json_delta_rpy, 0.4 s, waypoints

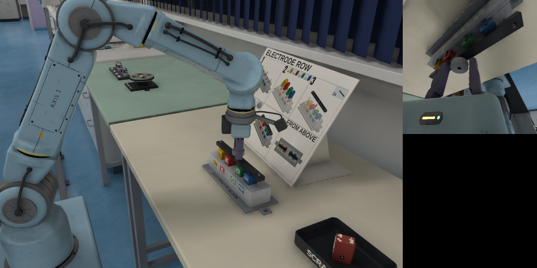R 532 -120 98, 0 0 -100, -44 -90 0, 39. Base. Camera 153 -727 484, 38 82 -43, 91 -42 -1

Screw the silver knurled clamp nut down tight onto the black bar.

{"arm": {"position": {"x": 12.4, "y": -2.1, "z": 0.4}, "rotation": {"roll": -0.1, "pitch": 0.0, "yaw": 40.8}, "grip": 0.53}, "base": {"forward": 0.0, "left": -0.1, "turn_left": 0.0}}
